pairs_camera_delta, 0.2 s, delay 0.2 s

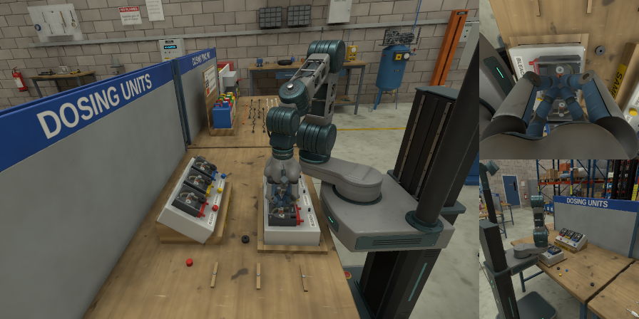R 133 129 751, 7 88 46, -62 -32 72, 8, tips 0 -12 157, 15 0 157, 0 15 158, -12 0 158. Base. Camera 612, -5 -88 -46

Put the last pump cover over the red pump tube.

position x=+1 y=+9 z=+5 rotation rx=+0.0 ry=+0.1 rz=+0.0 grip=-8 thumb thumb_x=+0 thumb_y=+11 thumb_z=-6 index index_x=-12 index_y=+1 index_z=-6 middle middle_x=+2 middle_y=-19 middle_z=-10 ring ring_x=+14 ring_y=+1 ring_z=-7 | base forward=+0 left=+0 turn_left=+0.0
